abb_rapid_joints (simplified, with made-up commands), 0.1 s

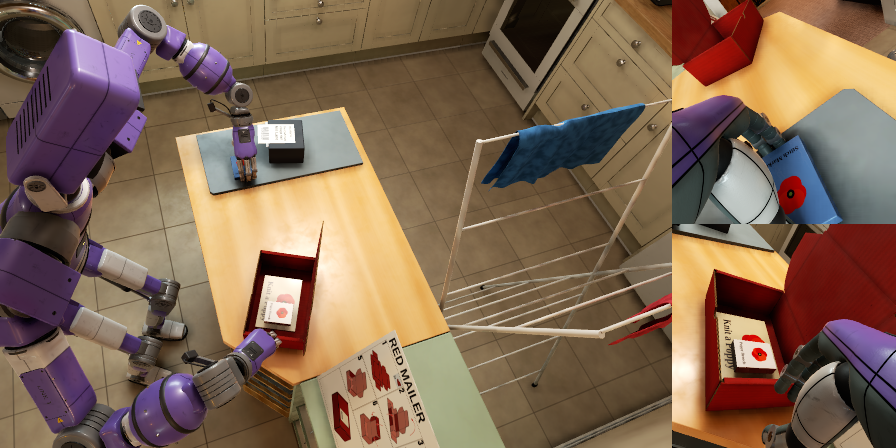R joints 54 40 -16 111 73 -85 -23, 477 -162 918, -2 10 -100, 52 85 7, 31, tips 15 24 124, 21 70 125, 4 70 125, -12 71 122. L joints 65 99 -77 100 142 -48 -100, 307 419 826, -2 -3 -100, -38 92 -2, 83, tips 15 4 124, 21 -95 125, 4 -94 125, -13 -94 122. Torso joints 417. Base. Camera 580 -431 1986, 3 51 -86, 99 12 11
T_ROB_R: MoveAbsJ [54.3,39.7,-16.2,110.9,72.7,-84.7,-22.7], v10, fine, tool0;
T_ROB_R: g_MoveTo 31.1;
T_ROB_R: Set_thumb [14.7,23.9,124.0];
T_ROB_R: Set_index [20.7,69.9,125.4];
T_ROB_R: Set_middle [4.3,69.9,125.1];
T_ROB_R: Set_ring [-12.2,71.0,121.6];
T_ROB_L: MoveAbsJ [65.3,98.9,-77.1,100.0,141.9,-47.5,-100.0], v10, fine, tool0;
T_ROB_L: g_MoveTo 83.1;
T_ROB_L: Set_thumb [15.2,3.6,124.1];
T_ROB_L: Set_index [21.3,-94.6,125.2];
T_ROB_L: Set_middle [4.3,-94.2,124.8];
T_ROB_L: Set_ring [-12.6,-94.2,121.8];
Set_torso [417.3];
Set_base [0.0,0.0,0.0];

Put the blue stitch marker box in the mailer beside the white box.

T_ROB_R: MoveAbsJ [54.4,39.6,-16.3,110.9,72.7,-84.7,-22.7], v10, fine, tool0;
T_ROB_R: Set_thumb [14.6,23.9,124.0];
T_ROB_R: Set_index [20.7,70.1,125.4];
T_ROB_R: Set_middle [4.2,69.9,125.1];
T_ROB_R: Set_ring [-12.2,71.6,121.6];
T_ROB_L: MoveAbsJ [65.2,98.8,-77.0,99.9,141.5,-47.5,-99.7], v20, fine, tool0;
T_ROB_L: g_MoveTo 65.8;
T_ROB_L: Set_thumb [15.3,-16.1,124.6];
T_ROB_L: Set_index [20.8,-85.4,126.2];
T_ROB_L: Set_middle [4.3,-91.4,125.4];
T_ROB_L: Set_ring [-12.6,-93.0,121.8];
Set_base [-0.1,-0.2,0.0];
